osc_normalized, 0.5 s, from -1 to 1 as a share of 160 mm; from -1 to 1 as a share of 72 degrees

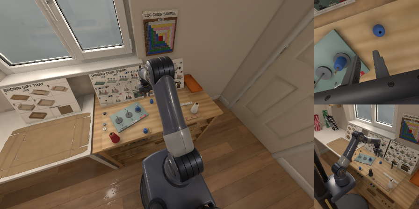R 625 26 890, 1 -1 -100, 0 -100 1, 26. Base. Camera 14 131 1533, 60 -19 -78, -31 -95 0

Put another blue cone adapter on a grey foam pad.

[0.115, -0.247, -0.318, 0.007, 0.002, 0.000, 0.08, 0.000, 0.000, 0.000]
